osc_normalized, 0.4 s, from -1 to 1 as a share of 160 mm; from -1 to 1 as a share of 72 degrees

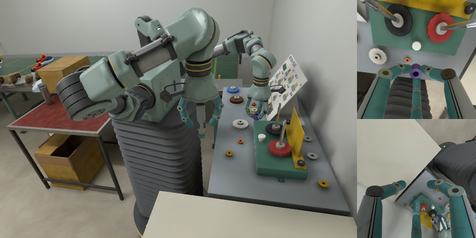R 379 -358 403, 0 0 -100, -34 94 0, 52, tips 0 -34 146, 30 17 146, -29 17 146. L 491 62 199, 0 0 -100, 75 -66 0, 21, tips 0 17 146, 17 -10 146, -16 -9 146. Base. Camera 541 -806 736, -38 75 -54, 91 39 -10

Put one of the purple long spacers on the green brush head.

[0.001, -0.002, -0.001, 0.000, 0.000, 0.000, 0.28, 0.000, 0.000, 0.000, 0.000, 0.000, 0.000, 0.000, 0.000, 0.000, 0.378, -0.162, 0.356, -0.004, 0.001, 0.008, 0.92, 0.000, 0.000, 0.000, 0.000, 0.000, 0.000, 0.004, -0.010, -0.001, 0.000, 0.000, 0.000]
